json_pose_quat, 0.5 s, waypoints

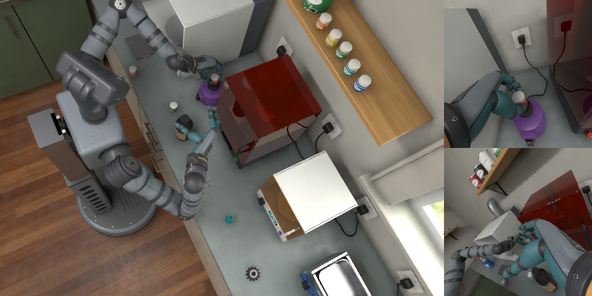R 329 -143 1238, -4 98 -21, 100 5 6, 96, tips 15 -12 123, 21 106 124, 4 106 125, -13 107 122, -28 104 102. L 537 70 1006, 28 -30 -91, -94 -29 -19, 25, tips 15 -27 124, 24 -66 125, 6 -68 125, -10 -41 57, -21 -40 52. Camera 51 -564 2347, 26 25 -93, 88 -45 13
{"right": {"position": [0.329, -0.143, 1.238], "rotation": [0.439, -0.521, -0.576, -0.451], "gripper": 0.096, "thumb": [0.015, -0.012, 0.123], "index": [0.021, 0.106, 0.124], "middle": [0.004, 0.106, 0.125], "ring": [-0.013, 0.107, 0.122], "little": [-0.028, 0.104, 0.102]}, "left": {"position": [0.537, 0.070, 1.006], "rotation": [0.036, 0.777, -0.593, 0.209], "gripper": 0.025, "thumb": [0.015, -0.027, 0.124], "index": [0.024, -0.066, 0.125], "middle": [0.006, -0.068, 0.125], "ring": [-0.010, -0.041, 0.057], "little": [-0.021, -0.040, 0.052]}}

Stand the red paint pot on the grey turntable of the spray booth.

{"right": {"position": [0.328, -0.143, 1.238]}, "left": {"position": [0.459, 0.066, 1.074], "rotation": [0.036, 0.777, -0.593, 0.208], "gripper": 0.010, "thumb": [0.017, -0.044, 0.120], "index": [0.022, -0.058, 0.122], "middle": [0.006, -0.060, 0.122], "ring": [-0.010, -0.043, 0.056], "little": [-0.021, -0.041, 0.051]}}
